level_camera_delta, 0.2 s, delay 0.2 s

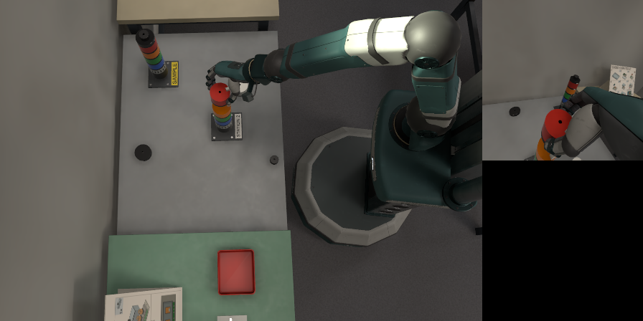R -61 1162 454, -27 91 -30, -73 0 68, 50, tips 16 13 124, 21 78 125, 4 77 126. Base. Camera 1478, 0 98 22, 100 0 0

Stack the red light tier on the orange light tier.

R500521500500500501485t499514499i500492499m500494499 B500500500
